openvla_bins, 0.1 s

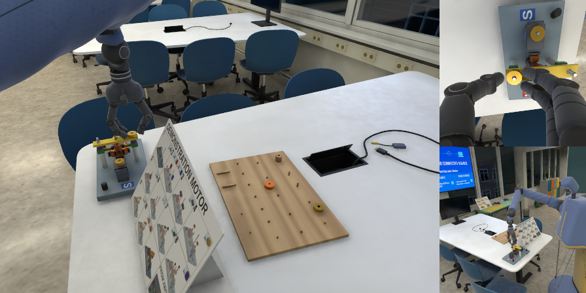R -294 -56 982, 1 83 56, -98 12 -16, 31, tips 0 -27 176, 15 26 178, -15 26 178. Base. Camera 650, -1 -83 -56

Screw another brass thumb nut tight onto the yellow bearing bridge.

128 129 129 127 98 108 52 128 128 128 128 128 128 128 128 128 128 128 128
